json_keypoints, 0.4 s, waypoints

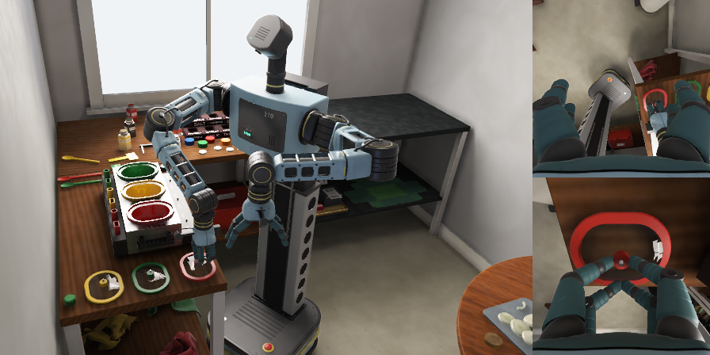R 415 22 39, 0 0 -100, -51 -86 0, 16, tips 19 -16 130, 19 16 131, -19 6 127, -19 -5 127. L 448 252 252, 0 0 -100, 70 -71 0, 112, tips 19 76 126, 19 -75 126, -19 -75 126, -19 75 126. Base. Camera 1259 835 1013, -71 -50 -49, -60 80 6
{"right": {"points": [415.1, 22.1, 158.5, 424.2, 37.4, 38.5, 405.9, 6.6, 38.5], "thumb": [18.6, -15.7, 129.9], "index": [18.6, 16.3, 130.6], "middle": [-18.6, 5.9, 127.0], "ring": [-18.6, -5.3, 127.2]}, "left": {"points": [449.0, 251.9, 371.7, 494.9, 205.2, 251.5, 402.0, 298.6, 252.0], "thumb": [18.7, 75.5, 125.5], "index": [18.6, -75.2, 126.3], "middle": [-18.6, -75.3, 126.0], "ring": [-18.6, 75.5, 126.1]}, "base": [0.0, 0.0, 0.000]}

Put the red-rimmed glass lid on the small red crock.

{"right": {"points": [415.4, 21.4, 243.6, 422.5, 28.9, 123.6, 408.4, 13.7, 123.6], "thumb": [18.6, 0.5, 123.6], "index": [18.6, -9.6, 118.3], "middle": [-18.6, -8.3, 119.4], "ring": [-18.6, 8.8, 119.5]}, "left": {"points": [448.8, 251.7, 371.8, 494.7, 205.2, 251.5, 401.8, 298.6, 252.1], "index": [18.6, -75.0, 125.9], "middle": [-18.6, -74.8, 125.3], "ring": [-18.6, 75.3, 126.2]}}
